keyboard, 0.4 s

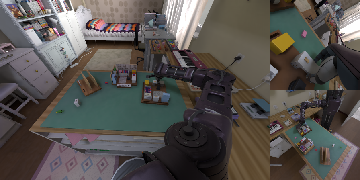R 185 472 547, 23 97 -2, 11 -1 99, 19, tips 12 17 104, 12 61 105, 6 36 56, -8 35 51, -18 34 45. Base. Head -38 46. Camera 533, 0 72 69, 100 0 0

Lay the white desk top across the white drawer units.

> f4 x16 thumb 1 5 -1 index 2 -5 0 middle 0 1 -3 ring -1 1 -2 little 0 1 -1
